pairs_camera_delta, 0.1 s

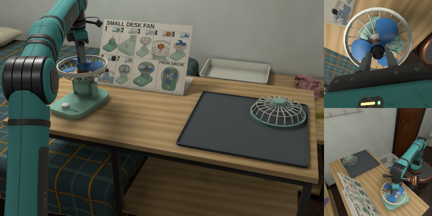R -320 -199 1461, 1 87 49, 44 43 -78, 39. Base. Camera 1506, -2 -87 -49

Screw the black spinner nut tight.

position x=-1 y=+1 z=+1 rotation rx=-0.6 ry=-29.3 rz=-16.3 | base forward=+0 left=+0 turn_left=+0.0
